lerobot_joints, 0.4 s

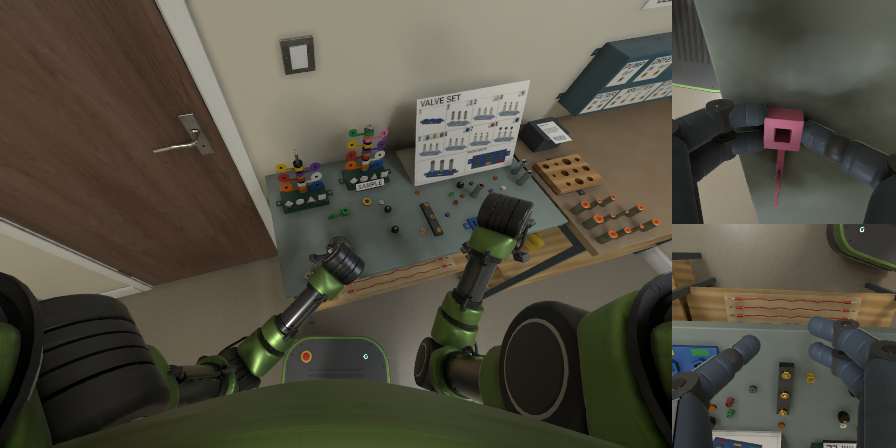R joints 20 -2 136 -29 -102 -147, 384 -390 914, 0 0 -100, -38 93 0, 38, tips 0 -28 145, 12 27 147, -12 27 147. L joints -46 -7 116 -30 -83 -132, 380 -11 783, 0 0 -100, 100 9 0, 21, tips 0 19 128, 12 -19 130, -12 -19 130. Torso joints 562. Base. Head 0 60. Camera 99 -1 1551, 50 0 -87, 0 -100 0
{"right_j1.pos": 20.4, "right_j2.pos": -2.5, "right_j3.pos": 136.3, "right_j4.pos": -29.1, "right_j5.pos": -102.3, "right_j6.pos": -147.2, "right_grip.pos": 30, "right_thumb_x.pos": 0.0, "right_thumb_y.pos": -27.9, "right_thumb_z.pos": 145.3, "right_index_x.pos": 11.5, "right_index_y.pos": 27.1, "right_index_z.pos": 147.0, "right_middle_x.pos": -11.5, "right_middle_y.pos": 27.1, "right_middle_z.pos": 146.7, "left_j1.pos": -46.3, "left_j2.pos": -6.6, "left_j3.pos": 116.2, "left_j4.pos": -30.4, "left_j5.pos": -83.0, "left_j6.pos": -132.4, "left_grip.pos": 17, "left_thumb_x.pos": 0.0, "left_thumb_y.pos": 18.7, "left_thumb_z.pos": 128.2, "left_index_x.pos": 11.5, "left_index_y.pos": -19.4, "left_index_z.pos": 130.1, "left_middle_x.pos": -11.5, "left_middle_y.pos": -19.1, "left_middle_z.pos": 130.4, "t1.pos": 562.2, "forward.pos": 0.0, "left.pos": 0.0, "turn_left.pos": 0.0, "pan.pos": -0.1, "tilt.pos": 60.0}

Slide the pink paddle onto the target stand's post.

{"right_j1.pos": 20.4, "right_j2.pos": -2.5, "right_j3.pos": 136.3, "right_j4.pos": -29.1, "right_j5.pos": -102.3, "right_j6.pos": -147.2, "right_grip.pos": 30, "right_thumb_x.pos": 0.0, "right_thumb_y.pos": -28.0, "right_thumb_z.pos": 145.3, "right_index_x.pos": 11.5, "right_index_y.pos": 27.0, "right_index_z.pos": 147.0, "right_middle_x.pos": -11.5, "right_middle_y.pos": 27.2, "right_middle_z.pos": 146.7, "left_j1.pos": -42.8, "left_j2.pos": -2.1, "left_j3.pos": 121.5, "left_j4.pos": -29.5, "left_j5.pos": -90.9, "left_j6.pos": -138.4, "left_grip.pos": 5, "left_thumb_x.pos": 0.0, "left_thumb_y.pos": 10.4, "left_thumb_z.pos": 124.5, "left_index_x.pos": 11.5, "left_index_y.pos": -12.1, "left_index_z.pos": 127.0, "left_middle_x.pos": -11.5, "left_middle_y.pos": -11.1, "left_middle_z.pos": 127.4, "t1.pos": 562.3, "forward.pos": -0.1, "left.pos": -0.1, "turn_left.pos": 0.0, "pan.pos": -0.1, "tilt.pos": 60.0}
